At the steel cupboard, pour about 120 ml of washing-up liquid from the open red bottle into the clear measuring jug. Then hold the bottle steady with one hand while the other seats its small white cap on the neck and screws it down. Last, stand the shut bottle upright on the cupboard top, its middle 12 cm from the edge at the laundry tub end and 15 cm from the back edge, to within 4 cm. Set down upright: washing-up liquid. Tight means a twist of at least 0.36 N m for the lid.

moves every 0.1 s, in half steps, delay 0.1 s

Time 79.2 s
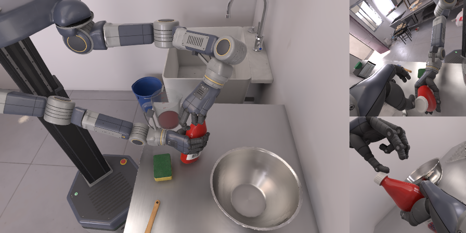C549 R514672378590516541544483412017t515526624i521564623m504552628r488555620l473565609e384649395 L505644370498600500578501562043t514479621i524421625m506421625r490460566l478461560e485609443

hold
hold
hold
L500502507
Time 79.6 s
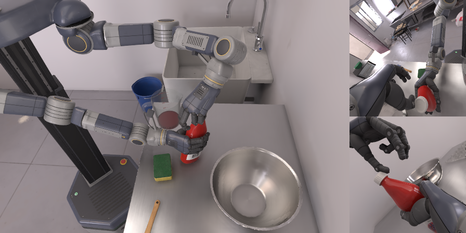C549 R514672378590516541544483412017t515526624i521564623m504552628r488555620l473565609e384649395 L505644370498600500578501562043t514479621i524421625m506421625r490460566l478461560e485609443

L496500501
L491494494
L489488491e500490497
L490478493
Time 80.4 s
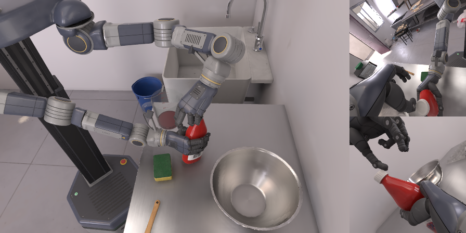C549 R514669376591512540542483411016t518527623i521564623m504552627r488555620l474565609e384649395 L502639366496600500578503563050t513486622i524421625m506421625r490460566l478461560e485606441

hold
hold
hold
hold
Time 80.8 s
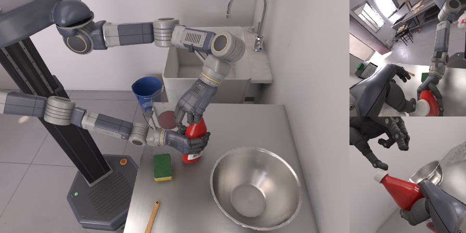C549 R514669376591512540542483411016t518528623i521564623m504552627r488555620l474565609e384649395 L501639366495600499578504563051t513487622i524421625m506421625r490460566l478461560e485607441

Lt506509499
hold
Lt506509500
L498484504
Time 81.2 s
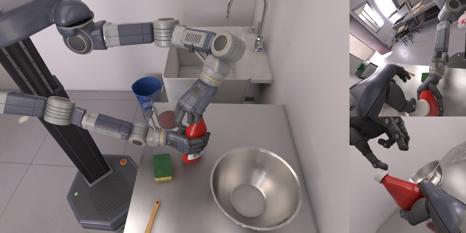C549 R514669376591512540542483411015t518528623i521564623m504552627r488555620l474565609e384649395 L501638366495600499578504563050t513486622i524421625m506421625r490460566l478461560e485607441

L497492500
L497500495
L494502485
L491500477
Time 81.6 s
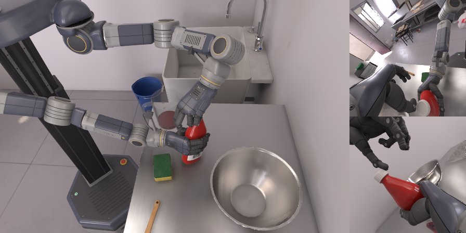C549 R514671376591512541542484411015t518528623i521565623m504552627r488555620l473564609e384650395 L501641364496600500578503563055t516491622i524421625m506421625r490460566l478461560e485607440

L489494474t504506499
L488490472t503502500
L488490476t499495501
L491492484t497491502e498488487
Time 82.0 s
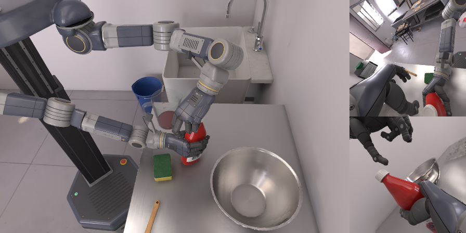C549 R513672375591511541542486410015t519528623i520565623m504552627r488555620l473564609e384650394 L499639359497600501577502564057t519493622i524421625m506421625r490460566l478461560e484606435

Lt497493502
Lt498496501
Rt500535486i500497500l501498500 L496498501
hold
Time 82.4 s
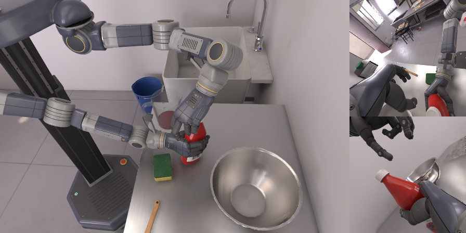C549 R513672375591510541542486410015t519528623i520565623m504552627r488555620l473563609e384650394 L499639358498600501577501564050t516486624i524421625m506421625r490460566l478461560e484605434

hold
hold
hold
R496496501
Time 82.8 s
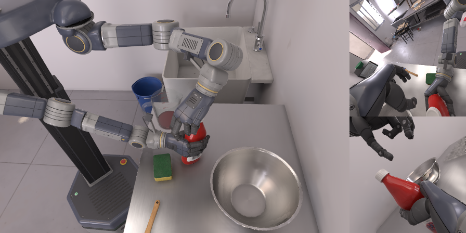C549 R513672375591510541542486410015t519528623i520565623m504552627r488555620l474563609e384650394 L499639358498600501577501564050t515486624i524421625m506421625r490460566l478461560e484605434

hold
hold
R494496499
hold
